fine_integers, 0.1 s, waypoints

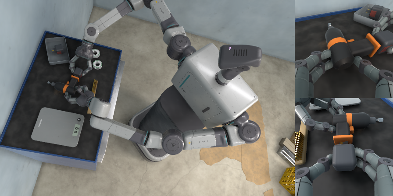R 478 -502 28, 63 45 -63, 58 -81 0, 35, tips 0 -25 144, 12 27 146, -12 27 146. L 561 -416 26, 22 -81 -54, -97 -26 0, 39, tips 0 27 144, 12 -32 146, -12 -26 146. Camera 704 29 1142, -38 -16 -91, -78 58 23
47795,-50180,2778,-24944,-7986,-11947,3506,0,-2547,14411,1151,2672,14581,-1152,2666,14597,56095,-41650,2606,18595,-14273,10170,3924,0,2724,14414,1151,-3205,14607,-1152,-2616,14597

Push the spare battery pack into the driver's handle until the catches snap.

49195,-48968,2780,-25015,-7873,-12029,2054,0,1415,12241,1152,-721,13186,-1151,-822,13116,55875,-41870,2605,18608,-14284,10113,2511,0,-1342,12243,1152,610,13107,-1151,603,13190
